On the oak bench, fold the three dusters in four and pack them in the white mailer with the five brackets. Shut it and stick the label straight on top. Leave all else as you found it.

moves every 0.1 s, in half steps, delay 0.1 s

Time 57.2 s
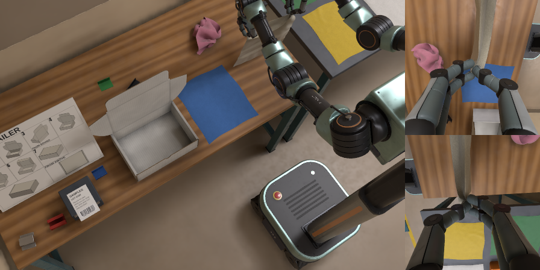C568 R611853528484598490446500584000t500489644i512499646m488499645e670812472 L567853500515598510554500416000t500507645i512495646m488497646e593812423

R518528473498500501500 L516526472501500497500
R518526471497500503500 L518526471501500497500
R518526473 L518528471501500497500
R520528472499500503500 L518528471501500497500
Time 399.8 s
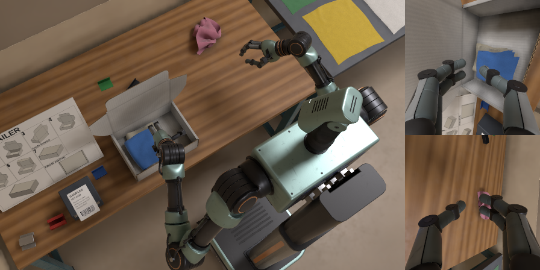C568 R567867484430569519448433553023t500480646i512519646m488519647e655864421 L483874403475576560543564437023t500520645i512481646m488481646e509854294

R496498501497508503500t500484499i500516500m500517500
R495498504493514504500t500483500i500517500m500518500
R494500506489518506500t500488500
R490502508486524509500i500506500m500506500
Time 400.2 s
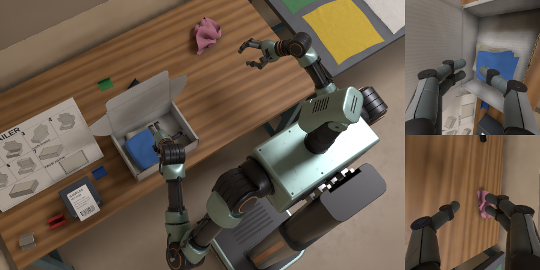C568 R566867485430569521454434560053t500464646i512534647m488534647e653865420 L483874403475576560543564437023t500520645i512481646m488481646e509854294

R487502511486528509500
R487504511484530509500
R483504512484532509500
R483506512484530509500
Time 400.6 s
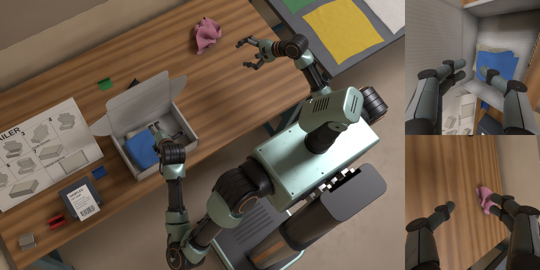C568 R563868487431567527471440574060t500461645i512537647m488538647e647867416 L483874403475576560543564437023t500520645i512481646m488481646e509854294

R482506514484530509500
R482508516484530509500
R482508516486530509500
R480510517486530509500
